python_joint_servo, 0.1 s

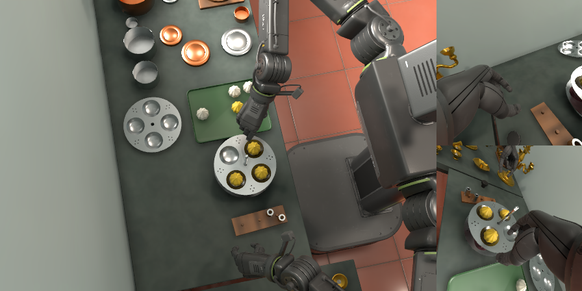R joints 107 62 -112 141 68 -47 39, 381 -107 145, 0 3 -100, 65 76 2, 27, tips 12 12 105, 12 66 105, 6 37 62, -8 34 55, -19 34 49. L joints 110 72 -122 129 58 -36 82, 469 187 131, 0 -47 -88, -100 0 0, 17, tips 13 -19 104, 13 -60 105, 5 -37 62, -9 -33 56, -18 -33 50. Torso joints 671. Base. Camera 553 270 1402, -5 -27 -96, -98 20 0
right.servo_j([1.876, 1.077, -1.950, 2.456, 1.187, -0.816, 0.680])
right.gripper.move(0.027)
right.move_thumb(0.012, 0.012, 0.105)
right.move_index(0.012, 0.066, 0.105)
right.move_middle(0.006, 0.037, 0.062)
right.move_ring(-0.008, 0.034, 0.055)
right.move_little(-0.019, 0.034, 0.049)
left.servo_j([1.913, 1.264, -2.136, 2.248, 1.004, -0.634, 1.431])
left.gripper.move(0.017)
left.move_thumb(0.013, -0.019, 0.104)
left.move_index(0.013, -0.060, 0.105)
left.move_middle(0.005, -0.037, 0.062)
left.move_ring(-0.009, -0.033, 0.056)
left.move_little(-0.018, -0.033, 0.050)
torso.move(0.671)
base.move(0.000, 0.000, 0.000)

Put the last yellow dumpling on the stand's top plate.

right.servo_j([1.870, 1.285, -2.041, 2.307, 1.546, -0.709, 0.176])
right.move_index(0.012, 0.067, 0.105)
right.move_ring(-0.009, 0.034, 0.056)
right.move_little(-0.018, 0.034, 0.049)
left.servo_j([1.914, 1.263, -2.136, 2.247, 1.004, -0.635, 1.432])
left.move_thumb(0.013, -0.018, 0.104)
left.move_little(-0.017, -0.033, 0.050)
